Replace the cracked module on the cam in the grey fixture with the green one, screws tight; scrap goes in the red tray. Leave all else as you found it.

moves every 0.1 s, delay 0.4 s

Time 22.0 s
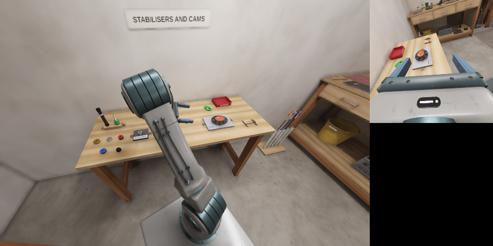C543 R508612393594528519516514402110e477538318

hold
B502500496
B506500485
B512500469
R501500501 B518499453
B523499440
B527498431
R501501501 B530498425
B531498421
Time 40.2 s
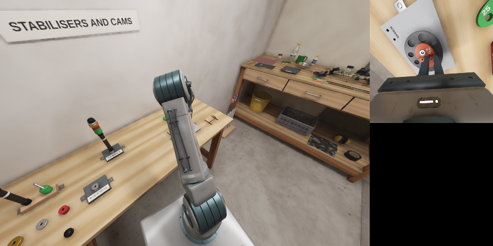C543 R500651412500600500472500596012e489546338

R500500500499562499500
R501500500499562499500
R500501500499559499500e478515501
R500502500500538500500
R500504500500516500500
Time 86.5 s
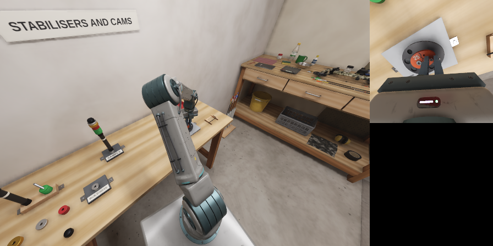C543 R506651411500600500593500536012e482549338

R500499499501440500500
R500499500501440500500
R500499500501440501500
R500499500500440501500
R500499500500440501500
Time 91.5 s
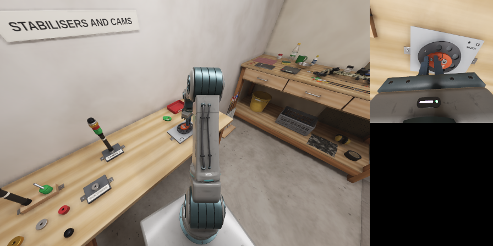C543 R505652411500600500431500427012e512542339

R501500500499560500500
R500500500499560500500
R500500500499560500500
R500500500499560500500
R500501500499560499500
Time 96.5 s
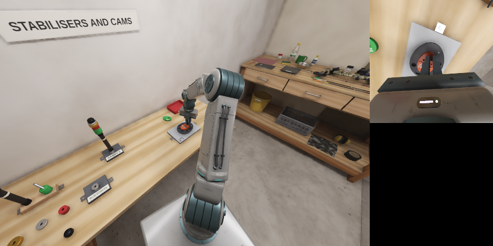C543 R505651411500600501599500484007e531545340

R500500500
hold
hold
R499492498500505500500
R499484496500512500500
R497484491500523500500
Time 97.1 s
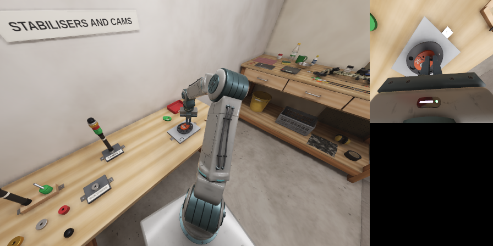C543 R505650411500600500600500497007e532545340

R496491488500534500500
R495496486500541500500
R496497485499544500500
R496499485499544500500
R495500485500544500500
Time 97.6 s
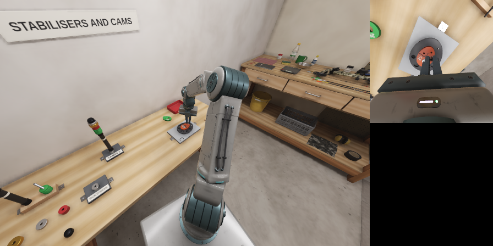C543 R504645409500600500597500475007e530542337

R495500485500544499500
R495499485500544499500
R495499485499544500500
R496499485500544500500
R496499485500544500500
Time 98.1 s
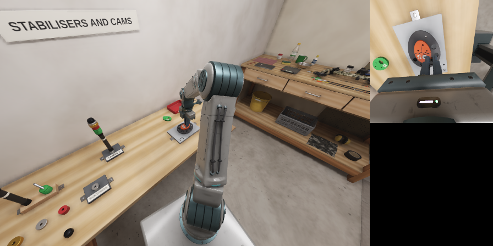C543 R502645402500600501553501415007e523537331

R495499485499544500500
R495500485499544500500
R496500486500544499500
R495501485500544499500
R495503485499543500500
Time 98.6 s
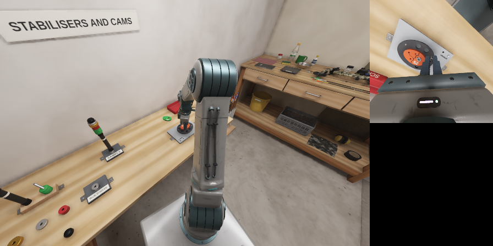C543 R500644394500600500478500402007e516533325

R496507487500538500500
R497513490500530500500
R498519494500518500500
R500521498
R500515500
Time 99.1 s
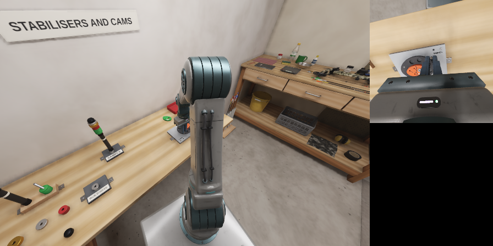C543 R498645387500600500417500444007e511530319

R500506500500500500500
hold
hold
hold
R500500501
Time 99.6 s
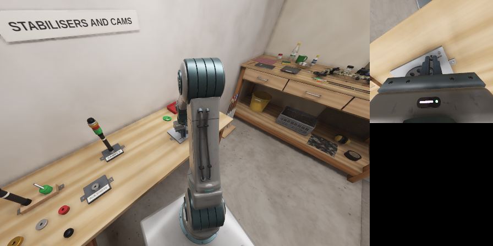C543 R497653384500600500407500464007e509532322

R500501501
R500504501
R500505501
R500505501
R500504501
R500504500
R500504500
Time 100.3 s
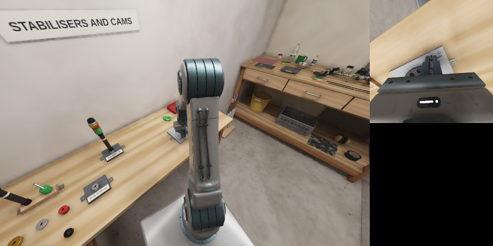C543 R497654385500600500407500464007e509532323

R500505500
R500506500
R500506500
hold
R500501500
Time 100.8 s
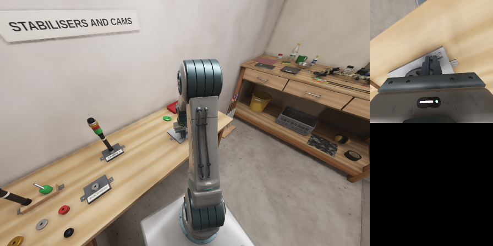C543 R497656385500600500407500464007e508533325

hold
hold
R500500500500500500510
R500500500500500500505
hold
hold
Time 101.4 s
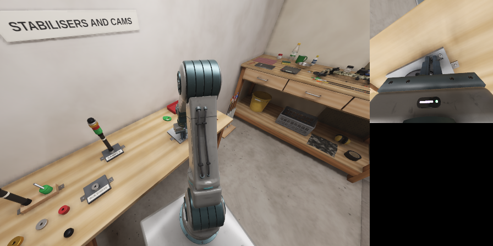C543 R497658385500600500407500464007e508534326

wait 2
R500491500500501500500
R500475501501504501500
R500467505502515503500
R501473509504530506500
R501485513504541508500
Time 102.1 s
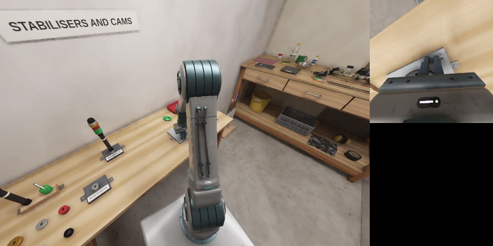C543 R497658385500600500407500464012e508533325

R501493515504545510500
R501497515503546511500
R501499515502546512500
R500500514501546514500
R500500515500545515500
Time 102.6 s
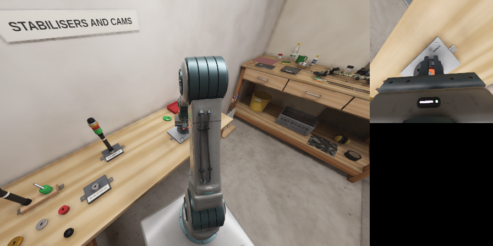C543 R497646388494600506400494499012e509530318

R501500515499545516500
R501500515498544518500
R501500514496543519500
R501499515495542520500
R500499515494542521500
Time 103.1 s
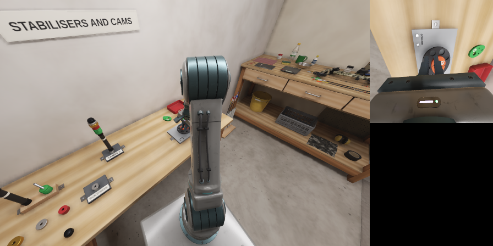C543 R498646396481596519434473570012e510530319

R501499515493541522500
R501499514493539522500e511503507
R501499514493535521500
R501499511493529519500
R501499509494523516500
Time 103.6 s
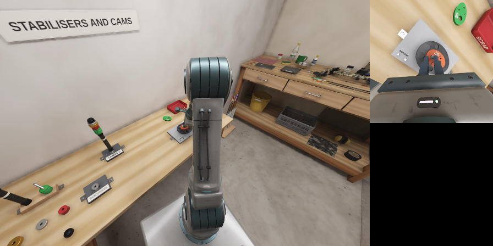C543 R498646403469590531511471595012e513531321

R500499506496515511500
R500499503498507505500
hold
hold
hold
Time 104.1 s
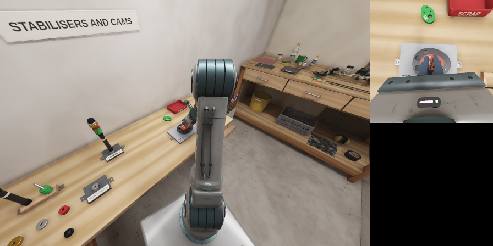C543 R499646409460582541568496574012e516533325

R500500499501500500540
R500500499501500500540
R501500500500500500540
R500500500500500500536
hold
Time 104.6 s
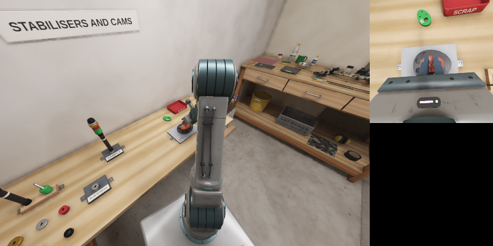C543 R499645410459581542572500569012e517533325

hold
R501501500
R502509500
R502517499
R502520499
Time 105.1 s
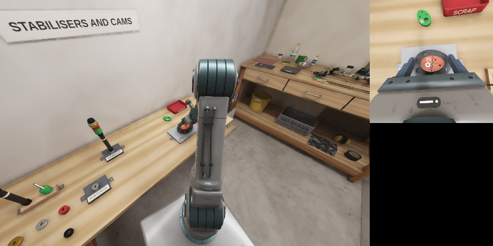C543 R499645410459581543572500569088e517533325

R501516499500501500500
R500509499
R500503500
hold
hold
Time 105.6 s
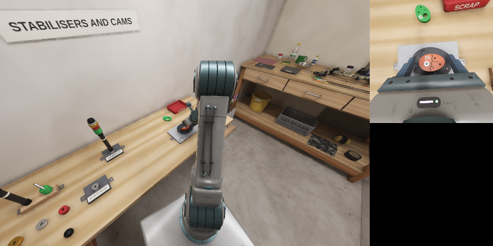C543 R499651410459581543572500569088e518535328

R500500500500500500460
R500500500500500500460
R500500500500500500460
R500500500500500500490
R500500500500500500490
